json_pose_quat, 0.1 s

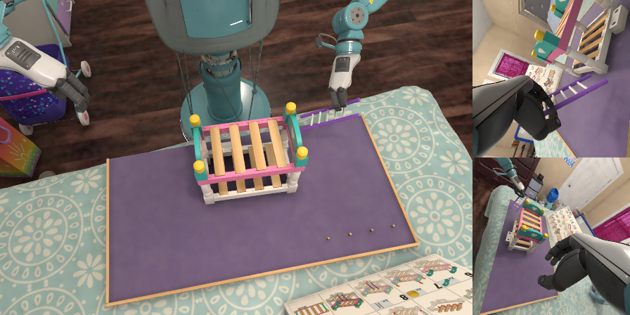R 482 -334 385, 0 0 -100, 58 82 0, 34, tips 15 22 125, 24 71 125, 6 71 125. L 463 283 155, 42 17 -89, -80 54 -27, 0, tips 18 -36 106, 19 -55 108, 6 -44 65. Base. Camera 916 -65 876, -45 5 -89, 18 98 -3
{"right": {"position": [0.482, -0.334, 0.385], "rotation": [0.001, -0.302, -0.953, 0.000], "gripper": 0.034, "thumb": [0.015, 0.022, 0.125], "index": [0.024, 0.071, 0.125], "middle": [0.006, 0.071, 0.125]}, "left": {"position": [0.463, 0.283, 0.155], "rotation": [0.232, -0.480, 0.846, -0.028], "gripper": 0.000, "thumb": [0.018, -0.036, 0.106], "index": [0.019, -0.055, 0.108], "middle": [0.006, -0.044, 0.065]}, "base": [0.000, 0.000, 0.000]}

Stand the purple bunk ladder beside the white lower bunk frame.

{"right": {"position": [0.482, -0.334, 0.384]}, "left": {"position": [0.460, 0.274, 0.163], "rotation": [0.301, -0.394, 0.868, -0.035], "thumb": [0.018, -0.039, 0.105], "index": [0.019, -0.052, 0.106], "middle": [0.006, -0.045, 0.065]}}
